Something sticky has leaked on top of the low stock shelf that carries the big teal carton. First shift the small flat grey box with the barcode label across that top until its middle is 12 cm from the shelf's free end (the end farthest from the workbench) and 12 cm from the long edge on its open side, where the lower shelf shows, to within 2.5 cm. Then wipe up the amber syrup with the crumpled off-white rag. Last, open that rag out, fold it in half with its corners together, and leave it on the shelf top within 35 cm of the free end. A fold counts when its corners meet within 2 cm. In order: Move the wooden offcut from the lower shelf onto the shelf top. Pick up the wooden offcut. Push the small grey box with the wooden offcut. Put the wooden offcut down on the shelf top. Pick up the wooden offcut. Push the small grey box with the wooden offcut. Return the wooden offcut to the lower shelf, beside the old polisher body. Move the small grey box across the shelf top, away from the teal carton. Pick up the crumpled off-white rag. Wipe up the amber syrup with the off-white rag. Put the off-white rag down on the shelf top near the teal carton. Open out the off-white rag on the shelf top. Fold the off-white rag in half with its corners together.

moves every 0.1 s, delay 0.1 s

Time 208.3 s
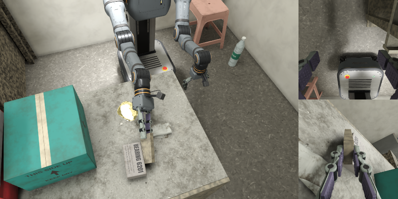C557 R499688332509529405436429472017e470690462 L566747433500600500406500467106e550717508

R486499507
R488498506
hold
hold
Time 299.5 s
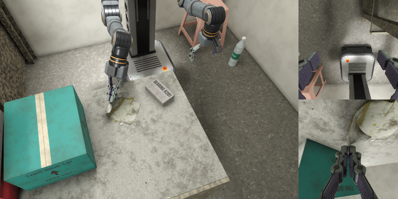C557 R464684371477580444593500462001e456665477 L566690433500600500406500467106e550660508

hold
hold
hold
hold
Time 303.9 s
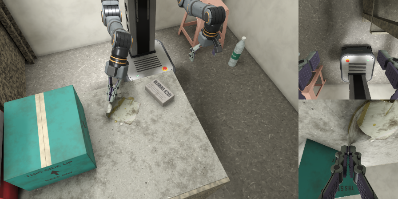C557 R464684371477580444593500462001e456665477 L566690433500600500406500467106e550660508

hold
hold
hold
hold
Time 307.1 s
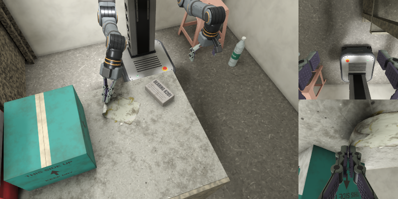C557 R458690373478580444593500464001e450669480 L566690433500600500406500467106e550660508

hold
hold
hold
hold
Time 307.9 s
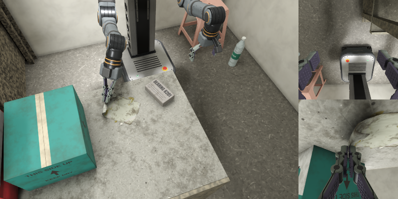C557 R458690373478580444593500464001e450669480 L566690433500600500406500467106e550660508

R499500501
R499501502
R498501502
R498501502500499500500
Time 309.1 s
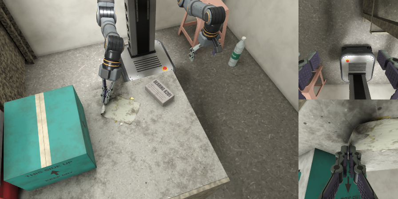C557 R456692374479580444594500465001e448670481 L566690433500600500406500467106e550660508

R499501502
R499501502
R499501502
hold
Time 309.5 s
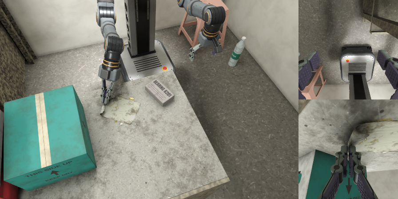C557 R456693374479580444594500465001e448670482 L566690433500600500406500467106e550660508

R500500501
hold
hold
hold
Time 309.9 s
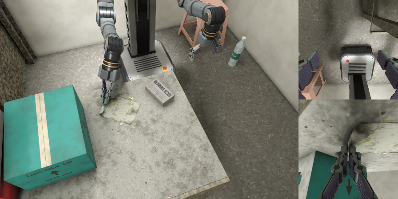C557 R456694374479580444594500465001e447671482 L566690433500600500406500467106e550660508

hold
hold
hold
R500499502
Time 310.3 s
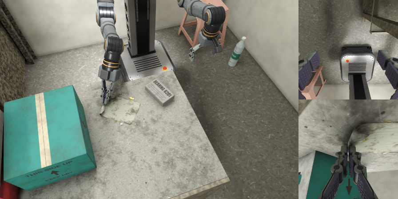C557 R456694374479580444594500465001e447671482 L566690433500600500406500467106e550660508

hold
hold
hold
hold
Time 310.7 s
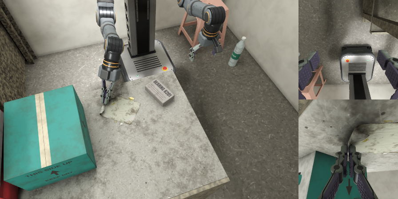C557 R456694374479580444594500465001e447671482 L566690433500600500406500467106e550660508

hold
hold
hold
hold
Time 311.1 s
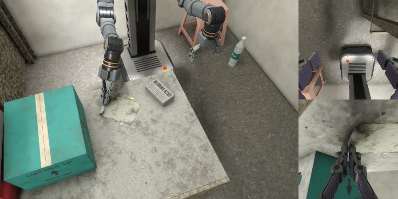C557 R456694374479580444594500465001e447671482 L566690433500600500406500467106e550660508

hold
hold
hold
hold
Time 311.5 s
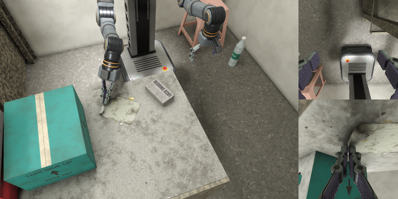C557 R456694374479580444594500465001e447671482 L566690433500600500406500467106e550660508

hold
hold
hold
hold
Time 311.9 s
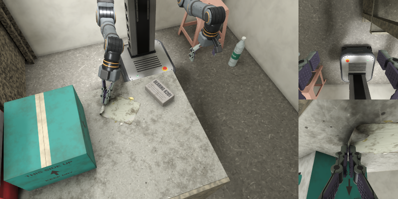C557 R456694374479580444594500465001e447671482 L566690433500600500406500467106e550660508

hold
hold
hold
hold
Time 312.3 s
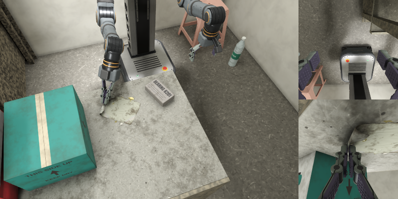C557 R456694374479580444594500465001e447671482 L566690433500600500406500467106e550660508

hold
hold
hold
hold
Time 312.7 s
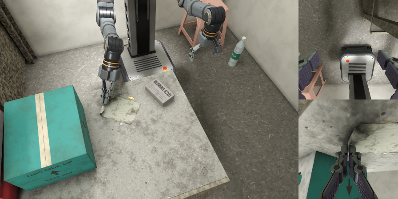C557 R456694374479580444594500465001e447671482 L566690433500600500406500467106e550660508

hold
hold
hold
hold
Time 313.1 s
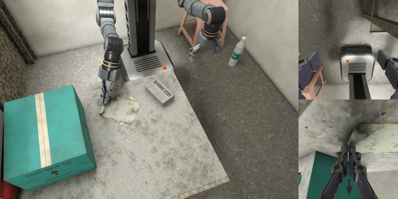C557 R456694374479580444594500465001e447671482 L566690433500600500406500467106e550660508

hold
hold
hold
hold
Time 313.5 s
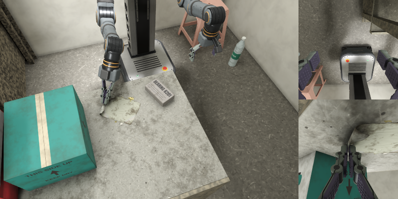C557 R456694374479580444594500465001e447671482 L566690433500600500406500467106e550660508

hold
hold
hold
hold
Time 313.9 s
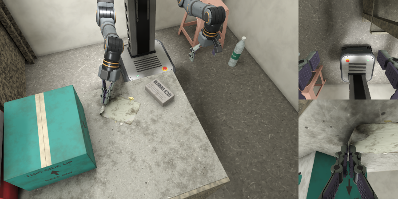C557 R456694374479580444594500465001e447671482 L566690433500600500406500467106e550660508

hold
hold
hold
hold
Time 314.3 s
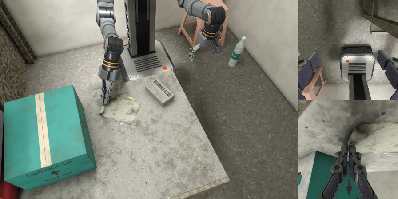C557 R456694374479580444594500465001e447671482 L566690433500600500406500467106e550660508

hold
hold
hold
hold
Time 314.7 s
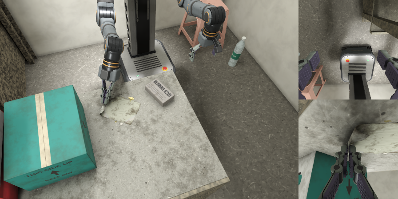C557 R456694374479580444594500465001e447671482 L566690433500600500406500467106e550660508

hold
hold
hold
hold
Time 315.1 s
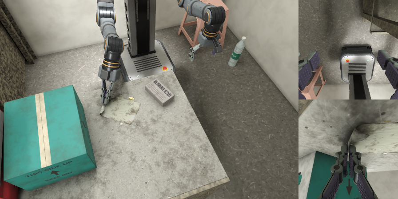C557 R456694374479580444594500465001e447671482 L566690433500600500406500467106e550660508

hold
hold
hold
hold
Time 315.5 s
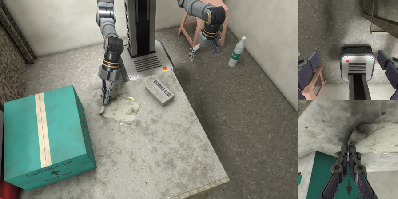C557 R456694374479580444594500465001e447671482 L566690433500600500406500467106e550660508

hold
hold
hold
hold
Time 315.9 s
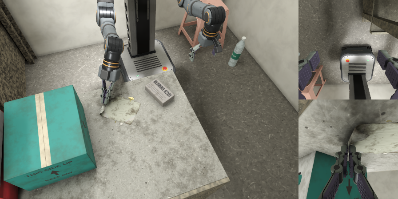C557 R456694374479580444594500465001e447671482 L566690433500600500406500467106e550660508

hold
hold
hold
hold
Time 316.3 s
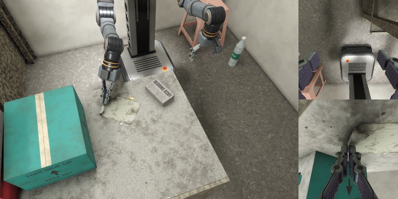C557 R456694374479580444594500465001e447671482 L566690433500600500406500467106e550660508

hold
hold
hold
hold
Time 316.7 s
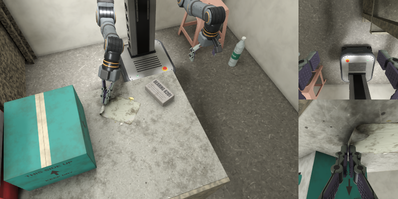C557 R456694374479580444594500465001e447671482 L566690433500600500406500467106e550660508

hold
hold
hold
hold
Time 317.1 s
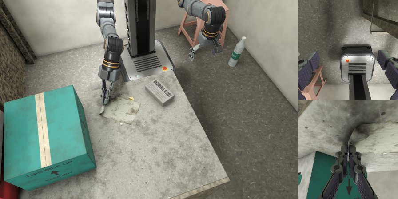C557 R456694374479580444594500465001e447671482 L566690433500600500406500467106e550660508

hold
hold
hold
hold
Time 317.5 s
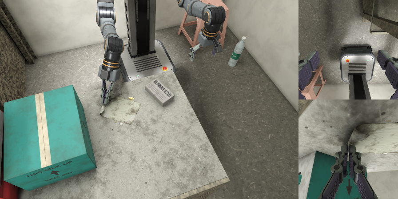C557 R456694374479580444594500465001e447671482 L566690433500600500406500467106e550660508

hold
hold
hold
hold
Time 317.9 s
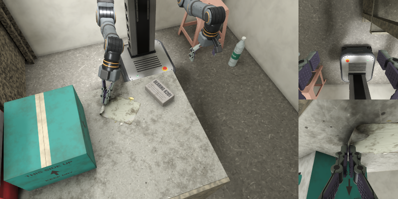C557 R456694374479580444594500465001e447671482 L566690433500600500406500467106e550660508

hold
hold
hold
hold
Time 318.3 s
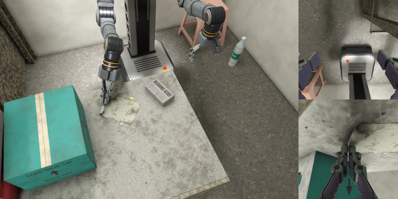C557 R456694374479580444594500465001e447671482 L566690433500600500406500467106e550660508

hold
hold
R500498501500500500524
hold
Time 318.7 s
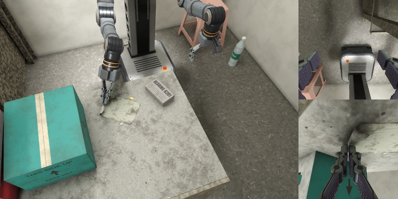C557 R456694374479580444594500465001e447671482 L566690433500600500406500467106e550660508

hold
hold
hold
hold
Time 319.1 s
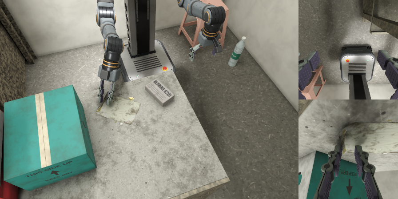C557 R455694374479580444594500465026e447671482 L566690433500600500406500467106e550660508

R498498502
R494498504
R487498506
R482497508
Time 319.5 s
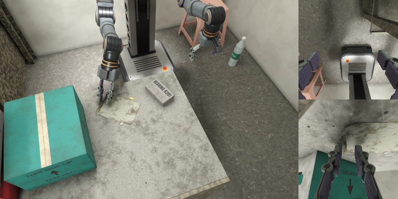C557 R454694375479580444594500465026e447671482 L566690433500600500406500467106e550660508

R481492507500500500507
R486484506
R495478502500500500521
R506476498501500500500
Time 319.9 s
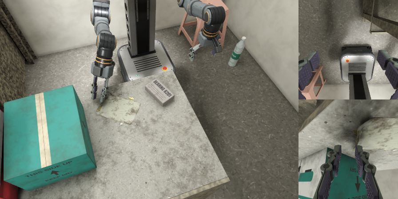C557 R448691377479580444594500465032e441671484 L566690433500600500406500467106e550660508

R519482493503499499529
R530494488504499498500
R538505485506499498533
R541510483506499498500
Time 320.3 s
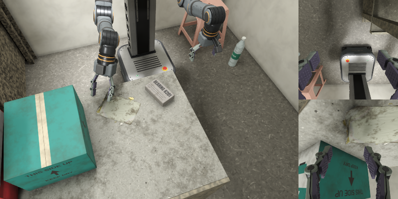C557 R455686374481582447594500466069e445668479 L566690433500600500406500467106e550660508

R539510485505499498520
R534509488504499498500
R524506492503499498500
R513502497
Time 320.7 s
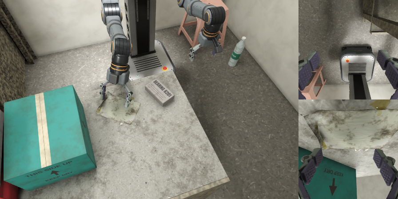C557 R468690368483586452594500466096e457660473 L566690433500600500406500467106e550660508

hold
hold
hold
hold
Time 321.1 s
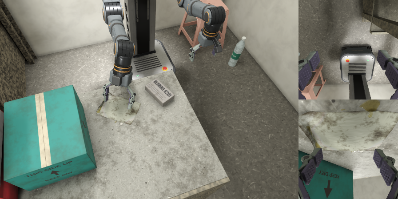C557 R470691367484587453594500467096e459658472 L566690433500600500406500467106e550660508

R500508500
R499518500499500501500
R499523500
R500518501
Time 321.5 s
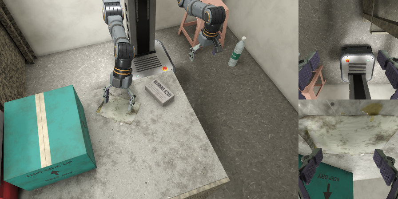C557 R470695367483587453594500467096e459658472 L566690433500600500406500467106e550660508

R500510501
hold
hold
hold
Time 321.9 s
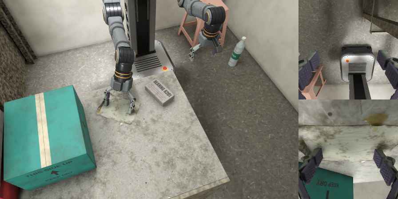C557 R470699367483586452594500467096e459659473 L566690433500600500406500467106e550660508

hold
hold
R500500502
R500501502
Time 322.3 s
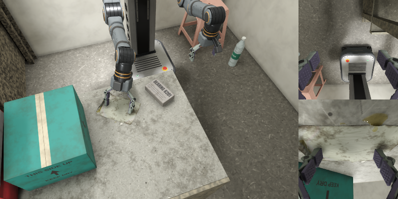C557 R470699367483586452594500467096e459660473 L566690433500600500406500467106e550660508

hold
R500501501501500500500
hold
R500502501
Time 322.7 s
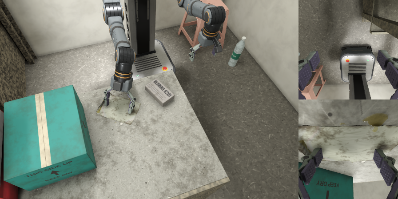C557 R470699367483586452594500467096e459660473 L566690433500600500406500467106e550660508

R499502501
R498502501
R497501501
R497502501
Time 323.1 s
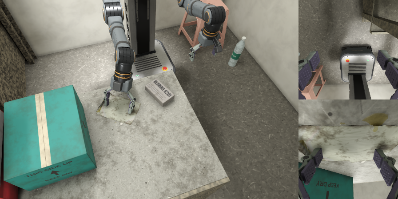C557 R470699367484587453594500467097e459659472 L566690433500600500406500467106e550660508

R497502501
R496502501
hold
R496502501
